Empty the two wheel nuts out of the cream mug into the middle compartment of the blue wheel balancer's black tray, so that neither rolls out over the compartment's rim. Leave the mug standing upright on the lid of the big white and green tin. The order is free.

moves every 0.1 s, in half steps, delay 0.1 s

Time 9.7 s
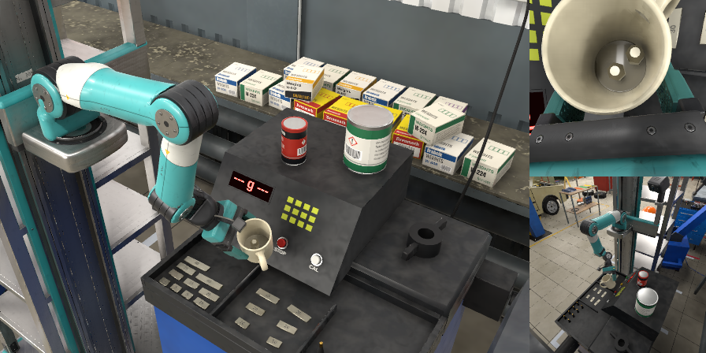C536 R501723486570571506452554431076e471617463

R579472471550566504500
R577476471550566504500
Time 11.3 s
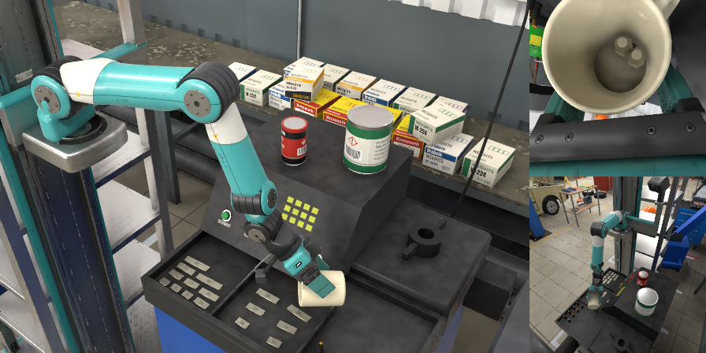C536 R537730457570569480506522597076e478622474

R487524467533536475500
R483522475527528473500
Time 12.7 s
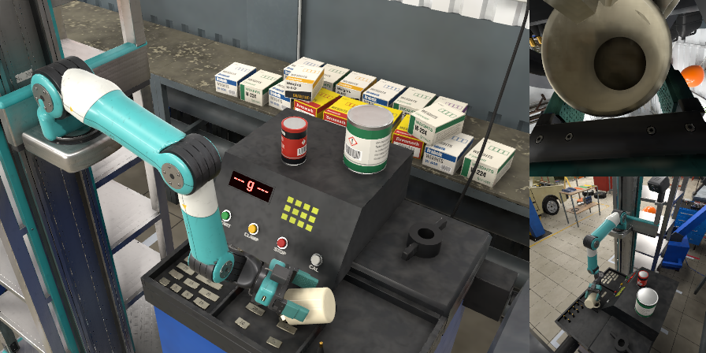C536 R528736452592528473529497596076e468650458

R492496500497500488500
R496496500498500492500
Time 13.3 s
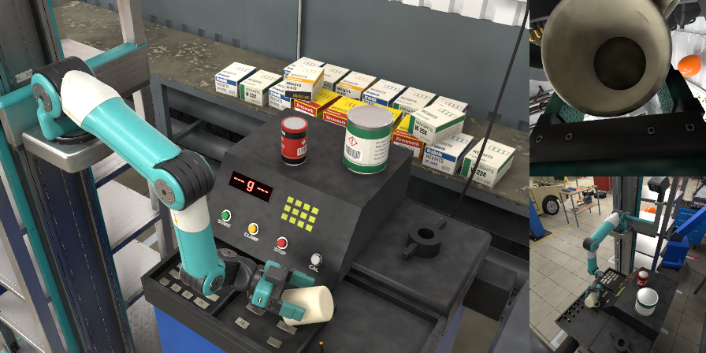C536 R527735452593523472529497596076e465656457

R502468502496498502500
R502438504492496506500
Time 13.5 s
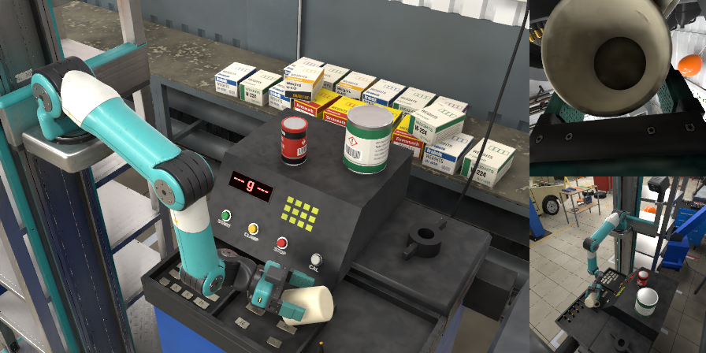C536 R527734452593524473529498596076e466654456

R504410510481490513500
R507402516467482521500
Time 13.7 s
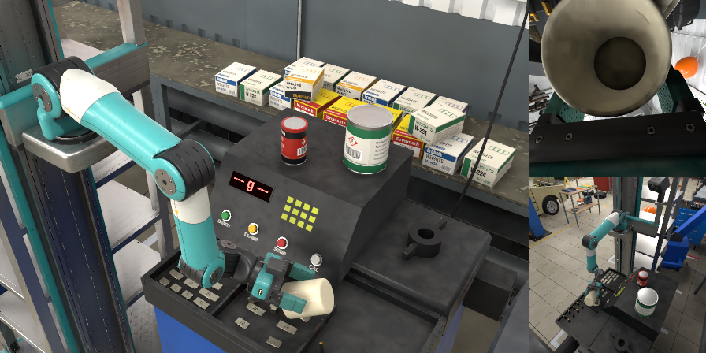C536 R528723453593527474524508597076e467644456

R511394522455474528500
R511392528447468532500
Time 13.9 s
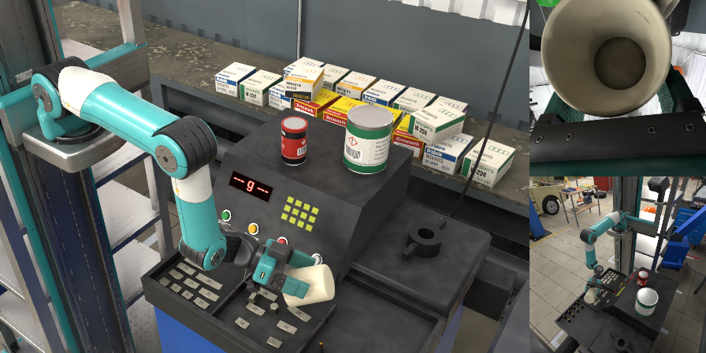C536 R529715455592532478516521596076e469628457

R511398534445466532500
R514400537445464530500
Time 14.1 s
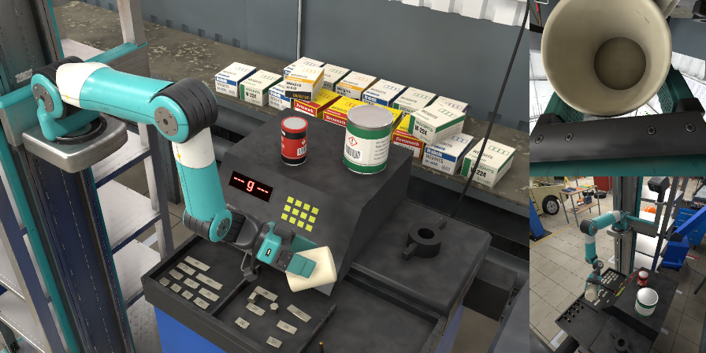C536 R530702459590541483497545589076e469612462

R516402541445462528500
R516408543445460526500
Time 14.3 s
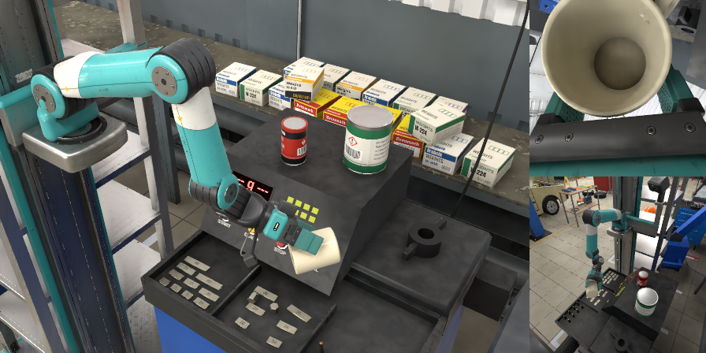C536 R531695462588546486484556581076e468598470

R518412549445458524500
R520412553445454522500
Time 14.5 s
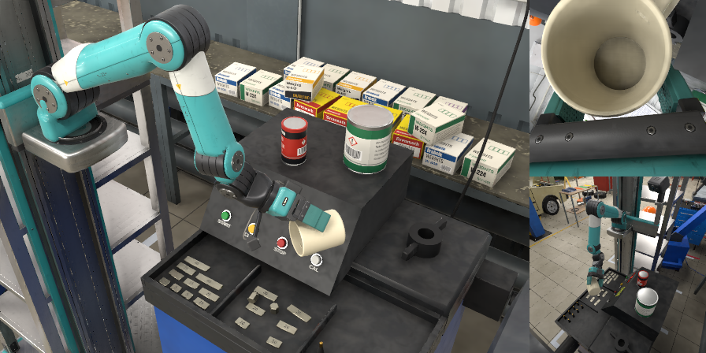C536 R534683469584553490462570561076e465587477

R520420555449454518500
R522424555449454516500
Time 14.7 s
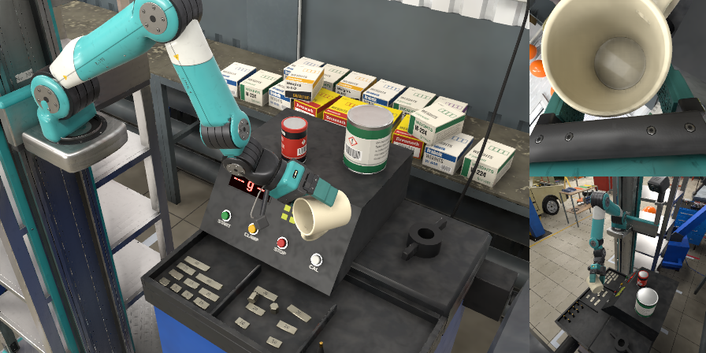C536 R536675474581558494449576540076e462579483

R525428561449452514500
R525432561451450514500
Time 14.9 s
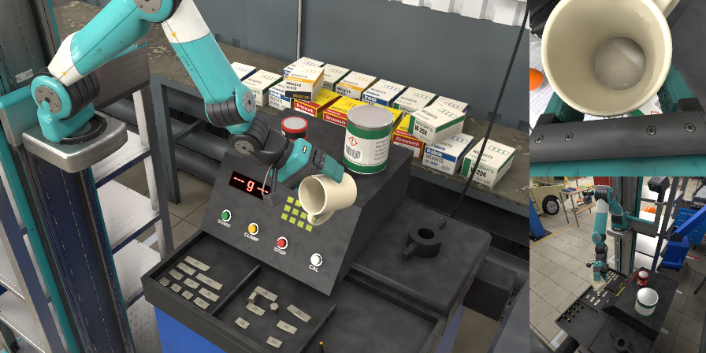C536 R539668480578562497439578516076e459573489

R525436563450448512500
R525440565452448510500
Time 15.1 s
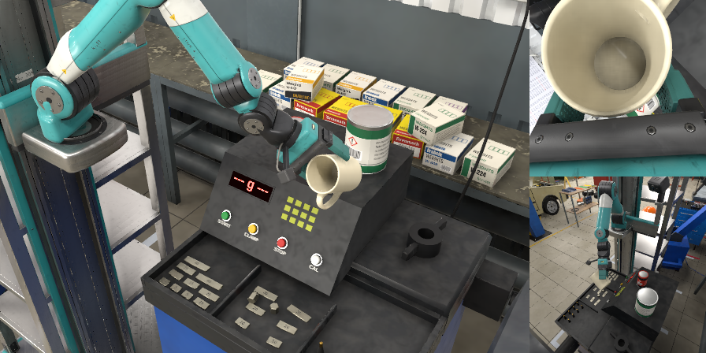C536 R542662487575566501435575490076e456569494

R525448563454448506500
R527452565454446506500
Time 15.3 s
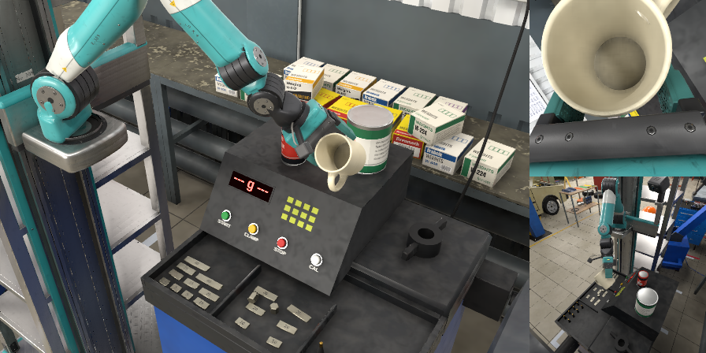C536 R544658492574568503436571472076e454567498

R527458565454446504500
R527462565454446502500
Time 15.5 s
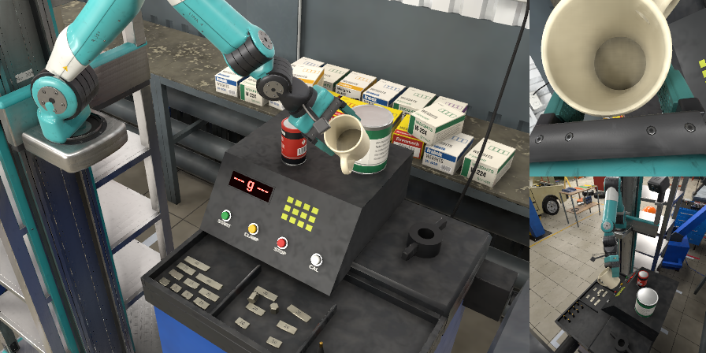C536 R547653500570571506444561443076e454566501

R525468565454446500500
R525472563454444498500
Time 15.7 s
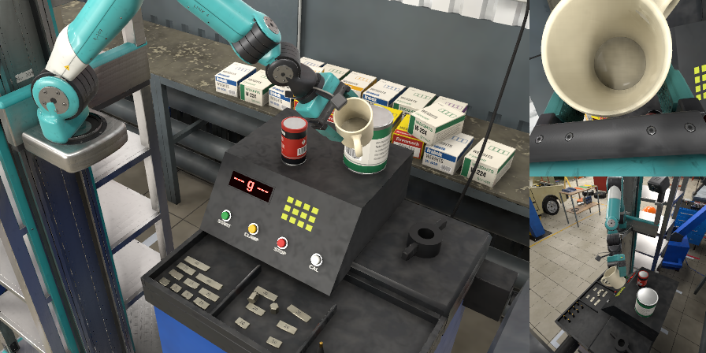C536 R550650506568573508457549424076e454566504

R525476563456442498500
R525482561458442496500
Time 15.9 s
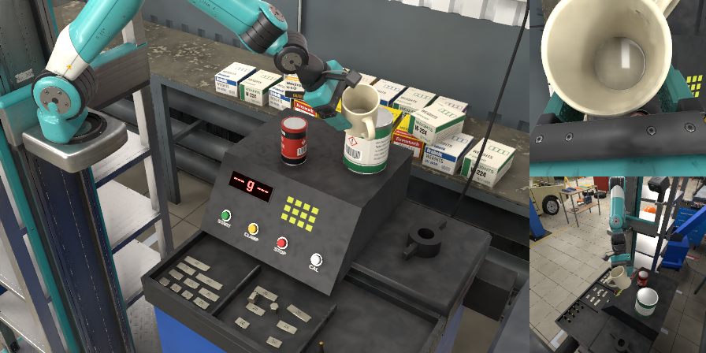C536 R552648511567574510470540413076e455567507

R525486565458442494500
R525490565460444492500
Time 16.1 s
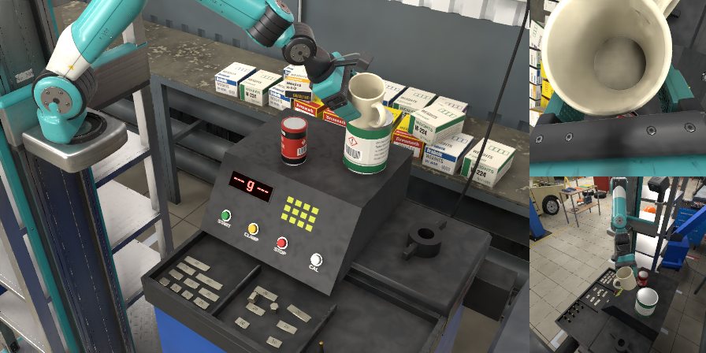C536 R555647518565575513490526404076e456568509

R529498569462446492500
R533508575466452492500
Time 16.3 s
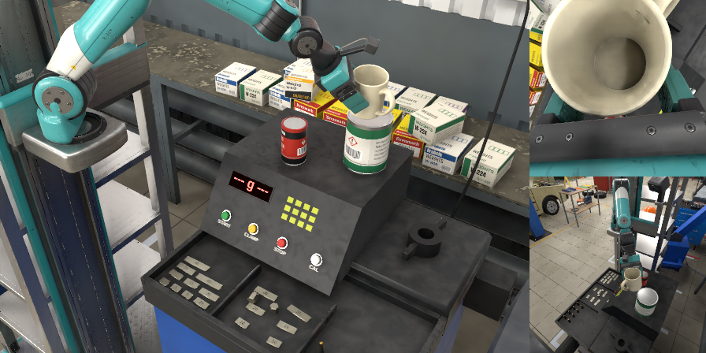C536 R558646524564575515509512401076e459570512

R531522575476468493500
R527532565488484495500
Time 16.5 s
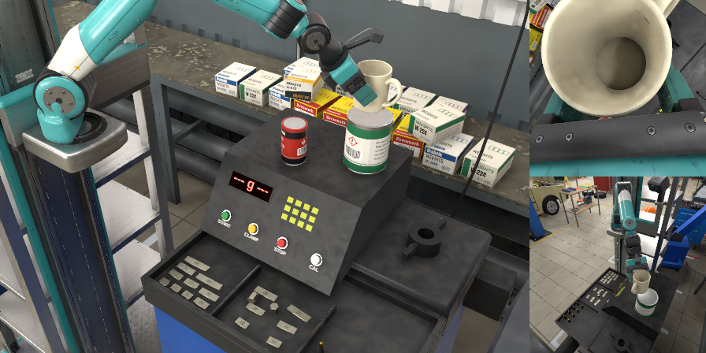C536 R563650534564575516524501403076e462574516

R518540545
R511538524500498498500
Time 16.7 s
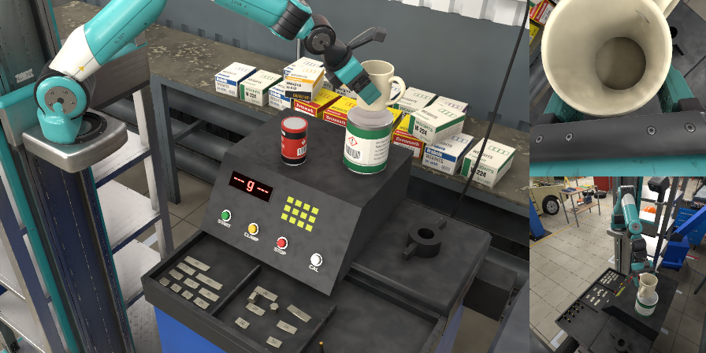C536 R565654538564575516525500403076e465577519

R504524510
R500508504
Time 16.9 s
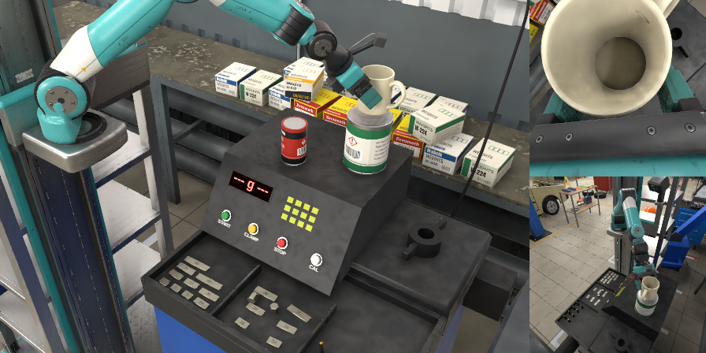C536 R565656539564575517526500403076e467579519

R498498500
hold
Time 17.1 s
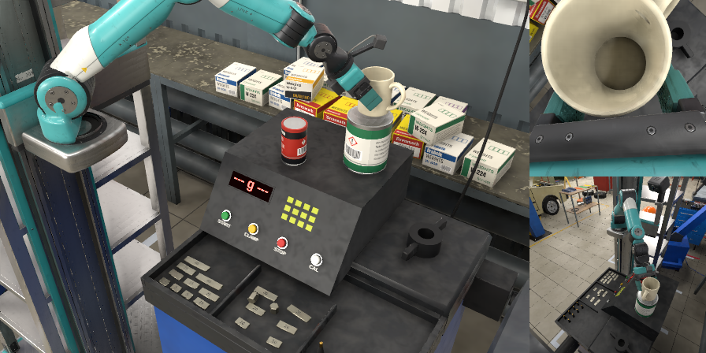C536 R565656539564575517526500403076e467579519

hold
R500502500500500498500
R500506500502500496500
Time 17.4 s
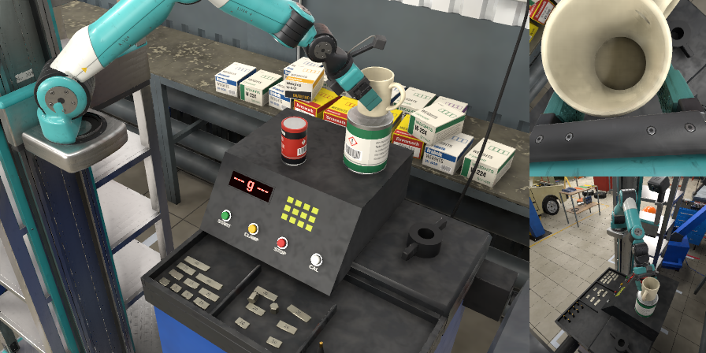C536 R565657539564575517526500403076e467579520

R500510500502500494500
R500508498502500494500
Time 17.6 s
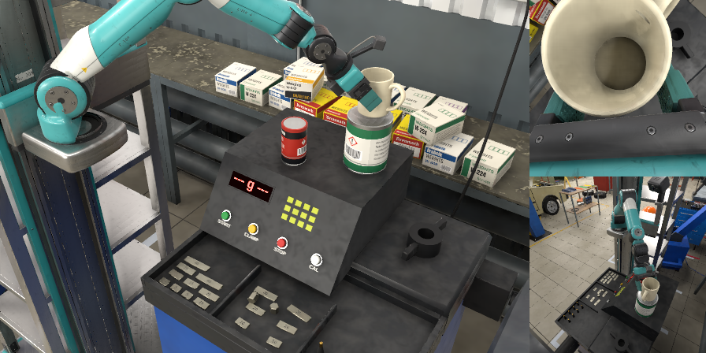C536 R565658539566573518526500403076e467579519

R500508500
R500506500502500496500
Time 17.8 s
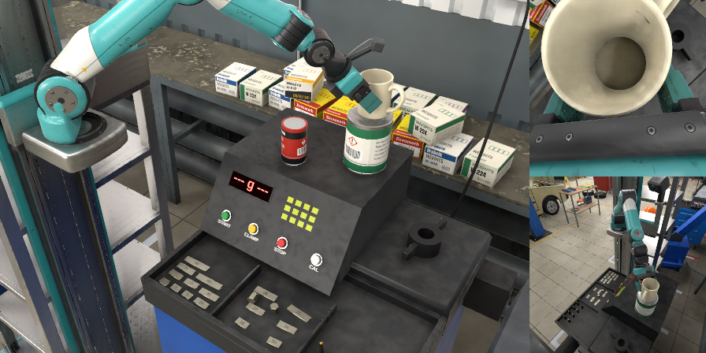C536 R565658539566573518526500403076e467580519

R500508500
R500508500500500498500
